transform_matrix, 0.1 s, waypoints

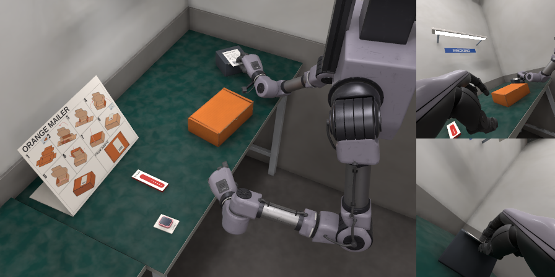R 432 -640 857, 50 -69 -53, 31 -43 85, 3, tips 15 40 125, 21 57 126, 5 57 126, -11 40 66, -27 38 60. L 352 77 929, 9 -72 -69, -55 54 -63, 32, tips 15 -14 125, 23 -79 126, 5 -44 75, -11 -40 66, -27 -37 59. Base. Camera 196 1068 2112, 15 -69 -71, -98 -22 0
right matrix: 0.811 0.310 0.496 0.432 0.585 -0.431 -0.687 -0.640 0.001 0.847 -0.531 0.857; gripper: 0.003; thumb: 0.015 0.040 0.125; index: 0.021 0.057 0.126; middle: 0.005 0.057 0.126; ring: -0.011 0.040 0.066; little: -0.027 0.038 0.060
left matrix: -0.829 -0.553 0.085 0.352 -0.435 0.541 -0.719 0.077 0.351 -0.633 -0.689 0.929; gripper: 0.032; thumb: 0.015 -0.014 0.125; index: 0.023 -0.079 0.126; middle: 0.005 -0.044 0.075; ring: -0.011 -0.040 0.066; little: -0.027 -0.037 0.059
base: 0.000 0.000 0.000

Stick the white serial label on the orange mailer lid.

right matrix: 0.809 0.312 0.498 0.432 0.588 -0.428 -0.687 -0.640 -0.001 0.848 -0.530 0.863; gripper: 0.001; thumb: 0.016 0.050 0.121; index: 0.020 0.050 0.123; middle: 0.005 0.050 0.123; ring: -0.011 0.040 0.061; little: -0.027 0.038 0.057
left matrix: -0.829 -0.552 0.088 0.352 -0.437 0.541 -0.719 0.077 0.349 -0.635 -0.689 0.929; index: 0.023 -0.078 0.126
